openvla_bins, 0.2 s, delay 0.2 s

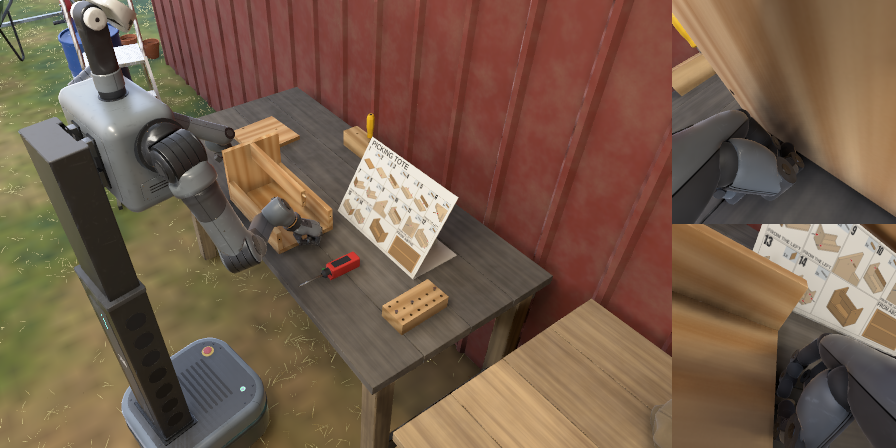R -91 66 1855, -4 69 72, 97 -15 20, 0, tips 16 36 107, 24 53 109, 6 45 65, -13 42 58. L -333 -145 2115, 5 89 45, -99 11 -11, 0, tips 38 -63 102, 25 -42 64, 6 -40 65, -13 -37 59. Base. Camera 2048, -1 -76 -66

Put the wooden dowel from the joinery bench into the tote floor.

127 127 129 128 128 128 1 128 129 129 127 127 128 128 128 128 128 128 128 128 128 128 128 128 128 0 128 128 128 128 128 128 128 128 128 128 128 128 128 128 128
